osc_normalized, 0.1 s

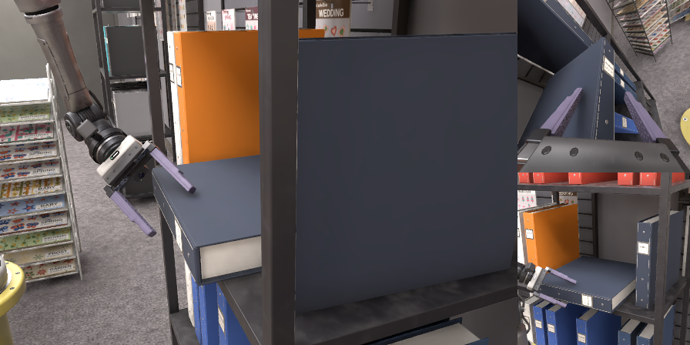R 298 -44 943, 27 -85 -46, -72 14 -68, 80. Camera 71 -668 1217, 51 80 -32, 84 -54 -2

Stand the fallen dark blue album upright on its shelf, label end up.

[-0.037, 0.007, 0.000, 0.000, 0.000, 0.000, -1.00]
